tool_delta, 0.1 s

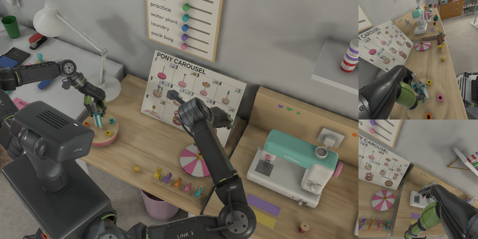R 124 968 721, 0 100 0, 72 0 69, 96, tips 15 -12 123, 21 106 124, 4 106 125, -13 107 122, -28 104 102. L -306 1234 1003, 1 93 -37, -100 0 -2, 15, tips 16 -26 124, 15 -67 125, 7 -45 62, -10 -43 56, -22 -42 51. Base. Camera 1329, 2 78 62, 100 -3 0

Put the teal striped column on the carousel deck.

R500500500500500500500 L500500500500499500485t501494499i501506499m500500500r500500500l500500500 B500500500
